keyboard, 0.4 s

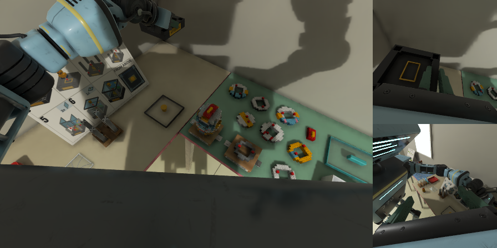R 109 14 281, -90 36 -26, -34 -19 92, 110. L -52 279 604, 49 54 68, 82 -1 -58, 18. Base. Head 3 60. Camera 524, 0 87 50, 100 0 0

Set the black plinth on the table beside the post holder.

L> x18 B -18 0 0.1
